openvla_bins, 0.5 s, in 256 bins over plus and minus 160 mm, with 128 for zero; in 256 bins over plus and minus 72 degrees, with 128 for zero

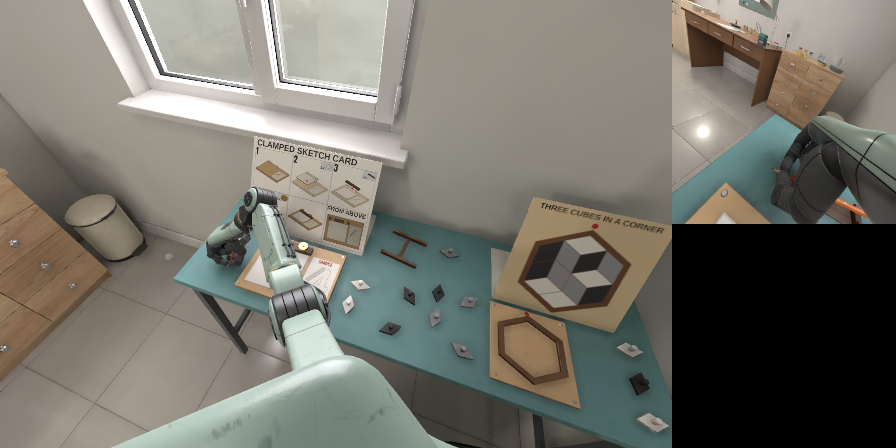R -335 126 883, -4 83 56, -99 -12 10, 0, tips 24 44 129, 25 64 131, 8 54 76, -13 52 67. Base. Head 68 48. Camera 1500, 0 -67 -74

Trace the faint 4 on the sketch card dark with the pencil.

128 128 128 128 128 128 18 127 121 128 126 137 127 128 127 133 128 126 132 128 128 128 128 128
